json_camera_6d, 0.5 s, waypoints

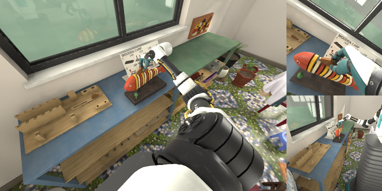R -2 -190 798, -21 63 74, -61 -68 41, 4, tips 15 36 124, 24 55 125, 6 55 126, -10 40 62, -20 38 56. Base. Head -43 49. Camera 740, 0 -65 -76
{"arm": {"position": [-0.002, -0.190, 0.798], "rotation": [-0.763, 0.371, -0.529, -0.612, -0.678, 0.406], "gripper": 0.004, "thumb": [0.015, 0.036, 0.124], "index": [0.024, 0.055, 0.125], "middle": [0.006, 0.055, 0.126], "ring": [-0.010, 0.040, 0.062], "little": [-0.020, 0.038, 0.056]}, "base": [0.000, 0.000, 0.000], "head": [-0.750, 0.855]}

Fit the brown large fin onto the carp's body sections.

{"arm": {"position": [-0.016, -0.183, 0.808], "rotation": [-0.770, 0.481, -0.419, -0.638, -0.575, 0.512], "gripper": 0.000, "thumb": [0.016, 0.046, 0.121], "index": [0.023, 0.051, 0.124], "middle": [0.006, 0.049, 0.123], "ring": [-0.010, 0.040, 0.062], "little": [-0.019, 0.038, 0.056]}, "base": [-0.001, 0.000, -0.001], "head": [-0.747, 0.855]}
